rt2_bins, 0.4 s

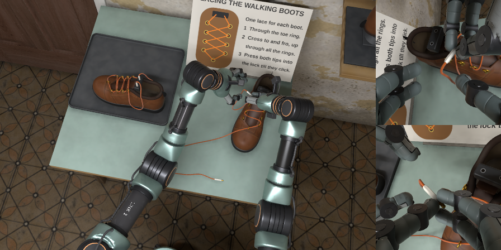R 737 32 963, 32 55 -77, 52 -78 -34, 0, tips 0 -7 145, 12 6 147, -12 3 144. L 747 85 977, 46 -46 -76, -89 -25 -39, 36, tips 0 27 145, 12 -26 146, -12 -26 146. Base. Camera 136 6 2144, 33 14 -93, 42 -91 1

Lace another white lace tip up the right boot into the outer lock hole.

0 128 128 128 128 128 128 255 128 128 128 128 128 128 128 128 128 130 121 122 128 128 128 182 128 128 128 128 128 128 128 128 128 128 128 128
